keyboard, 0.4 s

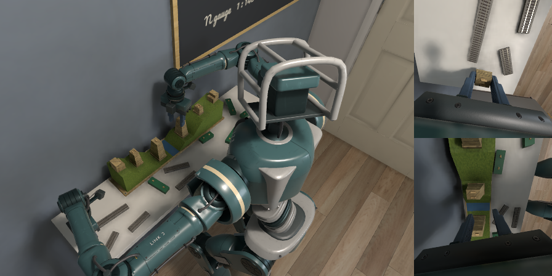R -91 869 853, 0 100 0, 87 0 -50, 42. L -357 985 431, 0 100 0, 70 0 -71, 33. Base. Camera 1034, 3 75 66, 100 -3 0

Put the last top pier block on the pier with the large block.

R> d75 r6 w60 q9 L> d64 r31 w55 x33
